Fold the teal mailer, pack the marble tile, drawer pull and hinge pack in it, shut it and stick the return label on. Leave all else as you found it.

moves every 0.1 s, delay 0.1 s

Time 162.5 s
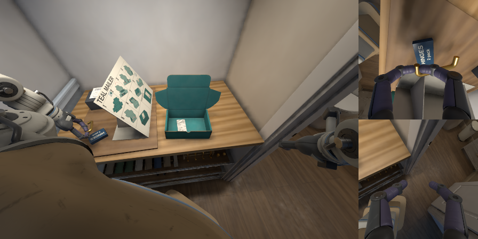C549 R590581290543583536586475455046t500468646i500531647e592489240 L390620332522596515445499584005t500509629i500488629e371522275 E532549

B531475580
B531475579
B529476575
B527478570
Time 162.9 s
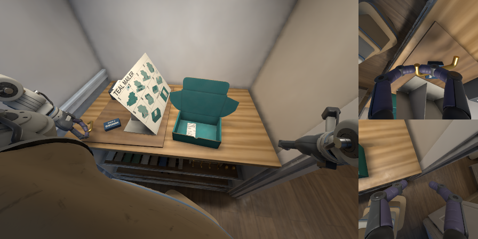C549 R590581290543583536586475455046t500468646i500531647e592489240 L390620332522596515445500584005t500509629i500488629e371522275 E532549

B524480564
B521483555
B517486545
B513489534
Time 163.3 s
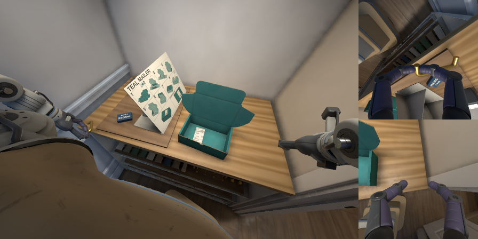C549 R589581290543583536586475455046t500468646i500531647e591489240 L390620332522596515445499584005t500509629i500488629e370522274 E532549

B509491524
B504495512
hold
hold
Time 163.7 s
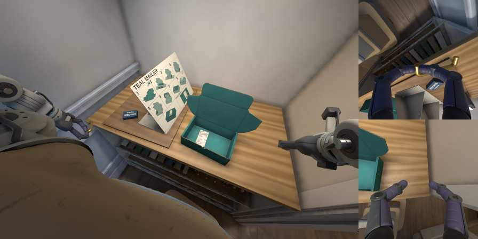C549 R589581290543583536586475455046t500468646i500531647e591489239 L390620331522596515445499584005t500509629i500488629e370522274 E532549

hold
hold
hold
hold
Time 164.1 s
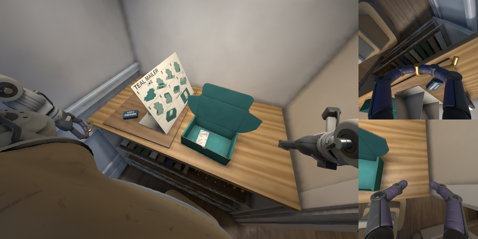C549 R590581290543583537586475455046t500468646i500531647e592489239 L390620332522596515445500584005t500509629i500488629e371522274 E532549

hold
L502498498500502500500
L515498496499510501500
L529498493497518502500
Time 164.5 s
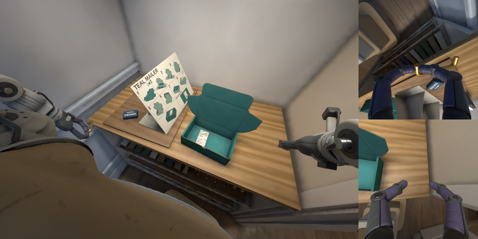C549 R590581290543583537586475455046t500468646i500531647e592489239 L390620332522596515446500584005t500509629i500488629e371522275 E532549

L539497492496524502500
L543497490495528502500
L544497489495529501500
L545497489496529500500
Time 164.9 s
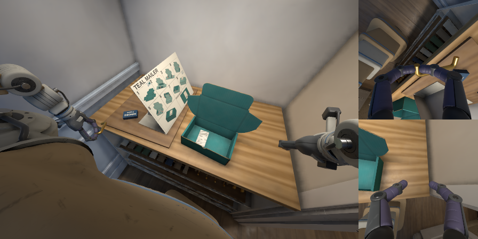C549 R590581290543583536586475455046t500468646i500531647e592489239 L405620328522598502476504597005t500509629i500488629e372522284 E532549

L545496489496529499500
L546495487496529498500
L546494487496529497500
L546494486496529496500
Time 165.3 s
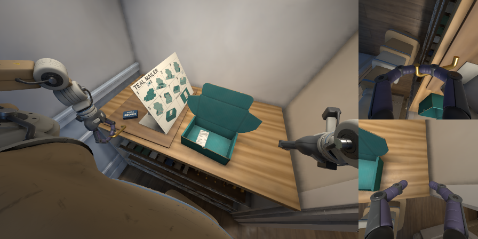C549 R590581290543583536586475455046t500468646i500531647e592489239 L424619324520597487519510598005t500509629i500488629e376529298 E532549

L547493487498529495500
L547492488499529494500
L545491489501527493500
L546491489503527491500t500487489i500517490e530515531
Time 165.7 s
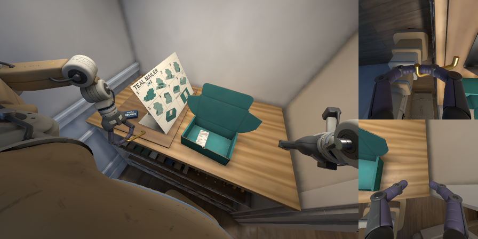C549 R590581290543583536586475455046t500468646i500531647e591489239 L444617318518595475558510581005t500509629i500488630e385540314 E532549

L546490490504527490500e531507528
L546489491505527490500e533500527
L547489491506527490500e537496527
L548488493507527490500e542491527
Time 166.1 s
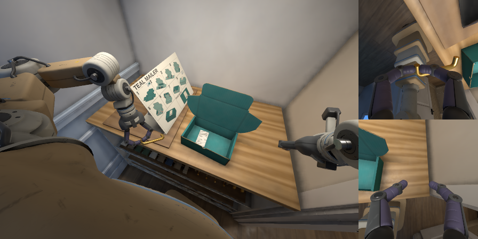C549 R589581290543583537586475455046t500468646i500531647e591489239 L463613314519594473586497551005t500509629i500488629e398545326 E532549

L547487495508526492500e545485524
L548487497510525492500e547479521
L549487498511526492500e549475516
L549486500512526492500e548470511
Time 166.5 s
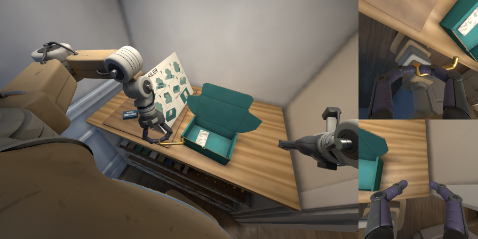C549 R589581290543583536586475455046t500468646i500531647e591489239 L483609313520595476598482513005t500509629i500488629e417538337 E532549

L548488502512525493500e549477506
L547489503512525494500e548480502
L545492505512526496500e548480498
L544493508513526497500e548483494
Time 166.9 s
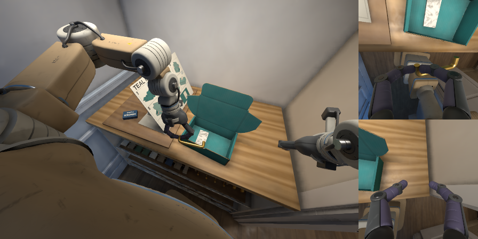C549 R589581290543583536586475455046t500468646i500531647e591489239 L504604314522596485592475471005t500509629i500488629e439528340 E532549

L544495509513526498500e546488492
L542496509512526498500
L540499511511526499500
L538503512511527499500
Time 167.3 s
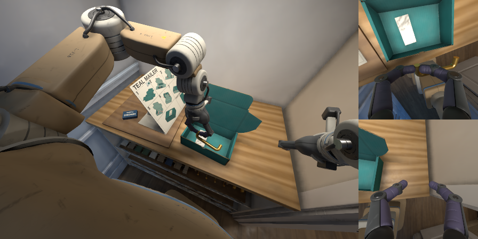C549 R589581290543583536586475455046t500468646i500531647e590489239 L522603319520598494573481434005t500509629i500488629e459521337 E532549

L534509513511528500500
L530513513509527500500
L527515513508525500500
L523515512507523500500
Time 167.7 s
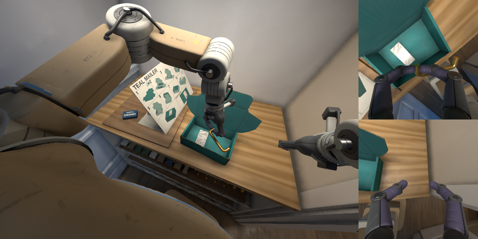C549 R589581290543583537586475455046t500468646i500531647e590489239 L537606325518598501541493409005t500509629i500488629e474521331 E532549

L513508507505514500500
hold
hold
L498499499
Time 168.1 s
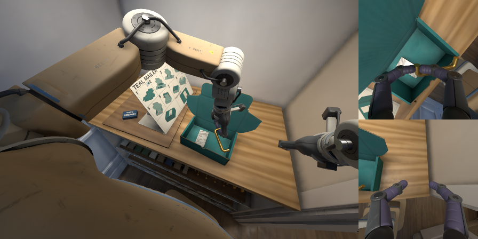C549 R589581289543583537586475455046t500468646i500531647e590489239 L544611329518598504520501402005t500509629i500488629e480523327 E532549

L499501500
L501512504499500500500
L504523507499501500500
L503530506
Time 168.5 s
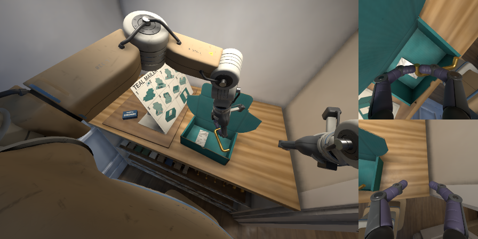C549 R589581290543583537586475455046t500468646i500531647e590489239 L545613330518598504520500402005t500509629i500488629e481525327 E532549

L501532502
L499533500
L499530500
L499526499
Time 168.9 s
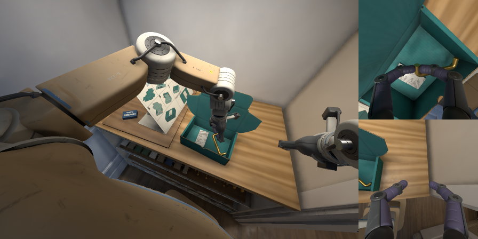C549 R589581289543583537586475455046t500468646i500531647e590489239 L545627331518598503519500402005t500509629i500488629e484534326 E532549

L499520499
L499515499
L499512499
L498511499
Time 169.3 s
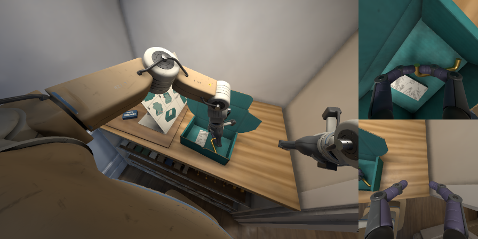C549 R589581289543583537586475455046t500468646i500531647e590489239 L546637331518598503519500402005t500509629i500487630e485541325 E532549

L499509499t500488491i500518490
L499505499
hold
hold
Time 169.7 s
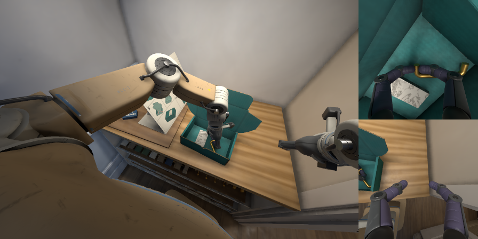C549 R589581289543583537586475455046t500468646i500531647e590489239 L546641331518598503519499402005t500509628i500487630e486544325 E532549

L499499499t500491494i500515492
L499500499t500497498i500506498
Lt500501500i500499500
Lt500503500i500497500
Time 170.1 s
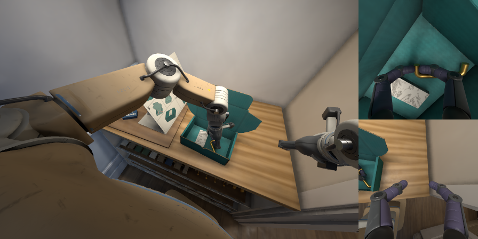C549 R589581290543583537586475455046t500468646i500531647e590489239 L546641332518598503519500402006t500509628i500487630e486544325 E532549

Lt500504500i500496499
L499497499
L498486499t500504500i500499500
L498472499t500503501
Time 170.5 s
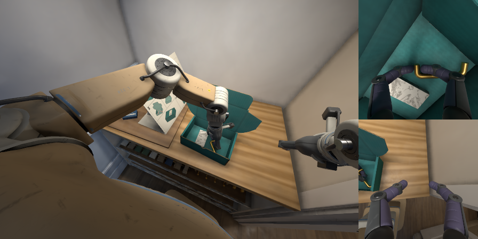C549 R589581290543583537586475455046t500468646i500531647e590489239 L546641331518598503519500402013t500513628i500483630e486544325 E532549

L498460498t500503501
L498453496t500502501
L495452492501500499500
L492455487503500498500
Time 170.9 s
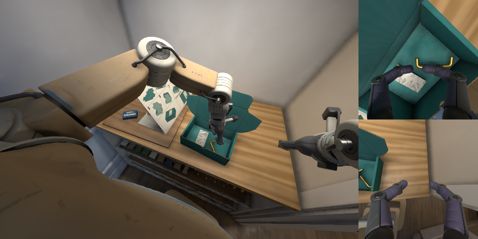C549 R589581289543583537586475455046t500468646i500531647e590489239 L545626331518598504519500402017t500516629i500483630e483533327 E532549

L489461483504500496500
L489469482504500496500
L492482488
hold
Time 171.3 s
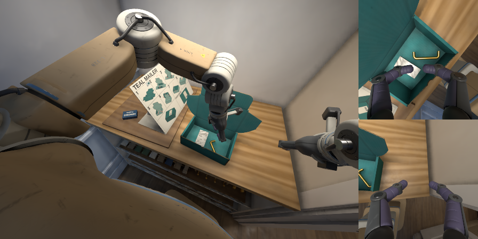C549 R589581290543583537586475455046t500468646i500531647e590489239 L542610325524597509520504402017t500517630i500483630e476522329 E532549

L500499499500500500500
hold
hold
hold
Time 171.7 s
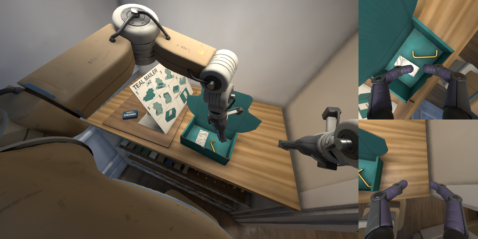C549 R589581290543583537586475455046t500468646i500531647e590489239 L541609324524597510520505402017t500517630i500483630e476521329 E532549

hold
L498499499
L497499500
hold
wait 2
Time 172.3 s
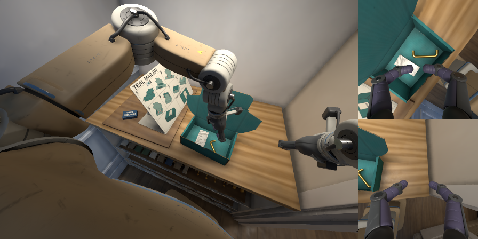C549 R589581290543583537586475455046t500468646i500531647e590489239 L541609324524597510520505402017t500517630i500483630e475521330 E532549

Lt500501502i500499502
Lt500511510i500490510
Lt500530517i500470517
Lt500546515i500454515
Lt500542507i500458507
